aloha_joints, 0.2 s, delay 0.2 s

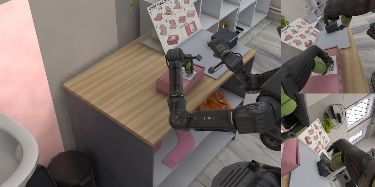R joints 44 -2 -48 122 -53 -112 16, 482 -111 163, 51 -54 -67, 74 -11 66, 25, tips 15 19 124, 15 74 125, 7 44 74, -10 41 66, -21 39 59. L joints 64 24 -43 89 82 -81 -9, 510 28 91, -12 -21 -97, -45 88 -13, 0, tips 16 -44 120, 25 -46 124, 5 -45 123, -10 -43 57, -22 -41 52. Torso joints 250. Base. Camera -291 1198 1175, 53 -54 -66, -72 -69 -1
[1.125, 0.424, -0.744, 1.560, 1.436, -1.415, -0.149, 0.00, 0.016, -0.044, 0.120, 0.025, -0.046, 0.124, 0.005, -0.045, 0.123, -0.010, -0.043, 0.057, -0.022, -0.041, 0.052, 0.759, -0.027, -0.833, 2.122, -0.924, -1.958, 0.283, 0.26, 0.015, 0.019, 0.124, 0.015, 0.074, 0.125, 0.007, 0.044, 0.074, -0.010, 0.041, 0.066, -0.021, 0.039, 0.059, 0.250, 0.000, 0.000, 0.000]

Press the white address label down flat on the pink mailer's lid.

[1.091, 0.432, -0.750, 1.585, 1.425, -1.397, -0.148, 0.00, 0.015, -0.034, 0.122, 0.024, -0.050, 0.125, 0.005, -0.049, 0.125, -0.010, -0.043, 0.058, -0.021, -0.041, 0.052, 0.759, -0.027, -0.833, 2.121, -0.923, -1.957, 0.285, 0.26, 0.016, 0.019, 0.124, 0.015, 0.074, 0.125, 0.007, 0.044, 0.073, -0.010, 0.041, 0.065, -0.021, 0.039, 0.059, 0.250, 0.000, 0.000, 0.000]
